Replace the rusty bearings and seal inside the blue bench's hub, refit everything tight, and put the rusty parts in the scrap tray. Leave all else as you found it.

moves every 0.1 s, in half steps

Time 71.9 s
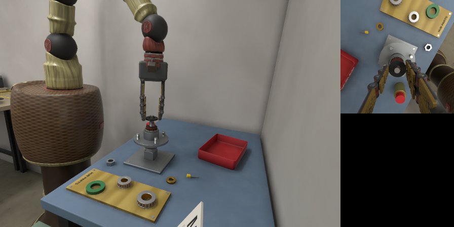C516 R491545412500600499400500492042e426405452

R535432498502506500500
R570450494502508500500
R595490492500512500500
R601526493500514500500
R590556495500516498500
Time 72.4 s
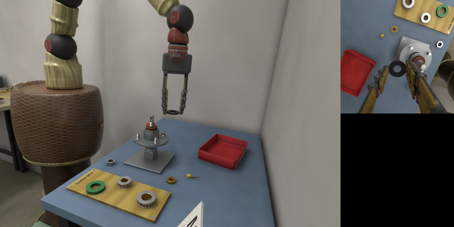C516 R512542410499600500400499502042e435410451

R574574494498518498500
R558588496498518498500
R545596498499516496500
R533604500499516496500
R520608499498516498500
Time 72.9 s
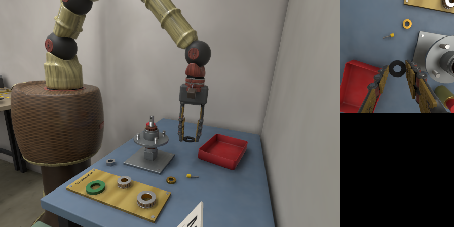C516 R526567409500600500402500518042e452428445

R510606502498514498500
R506598501498510498500
R500570502
R495540503500502498500
R495520503
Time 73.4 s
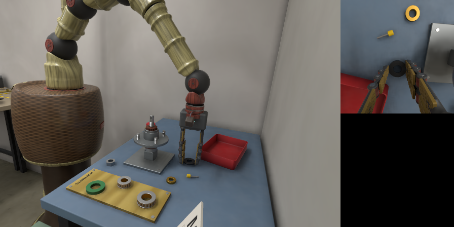C516 R528587409500600500403500524042e460442441

R498512502
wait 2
R498500502
hold
R498500502500500500512
hold
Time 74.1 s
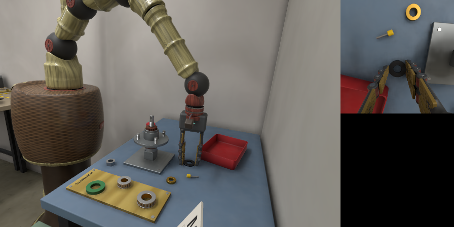C516 R528588409501600500403500524042e461444441

hold
hold
hold
hold
hold
hold
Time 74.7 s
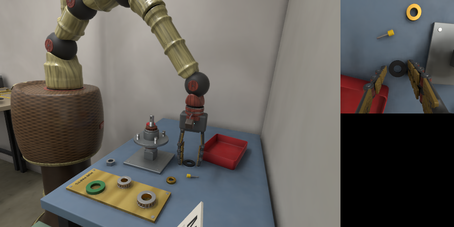C516 R528588408501600500403501524054e461444441

R495474503500502500497
R495446503500508500500
R494414501500518500500
R487400502500526500500
R485396504500532500500
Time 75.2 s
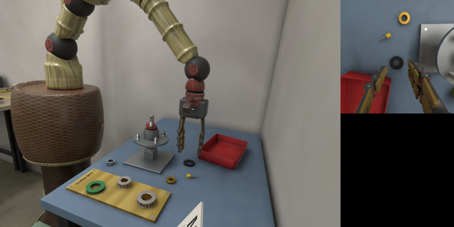C516 R527573409501600500407501536051e455433443

R479400504500534502500
R475406504500536502500
R469412503502536502500
R461420503502536502500
R455424504500536500500
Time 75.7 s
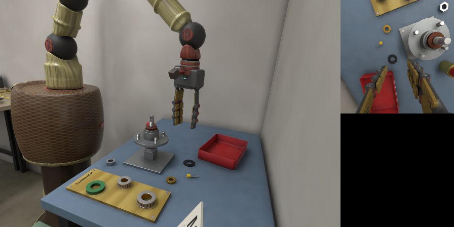C516 R520549409501600500423501564051e444418448

R444430507500536500500
R432438509502536502500
R417456510502536502500
R409476511500534502500
R413512509500530502500
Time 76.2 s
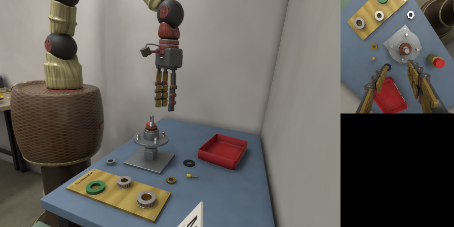C516 R501536411501600500448501586051e427404453

R428546508500526502500
R459572505502516502500
R487578504
R498564502500500500500
R498542502
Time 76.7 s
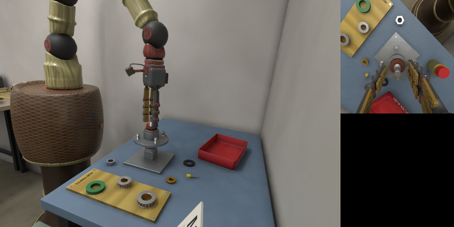C516 R491554412500600500459500591051e429409450

R495516503
R495502503
hold
R498498502500500500460
R498498502500500500460
